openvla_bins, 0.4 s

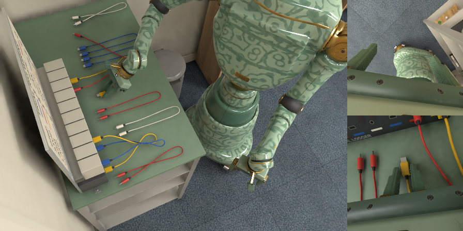R -287 -100 1344, -69 57 45, -44 -82 36, 22. L 289 242 1304, -8 44 90, -87 -48 16, 110. Base. Camera 2041, 8 -44 -89

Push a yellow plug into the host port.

126 130 130 128 128 128 50 128 128 128 128 128 128 255 128 128 128
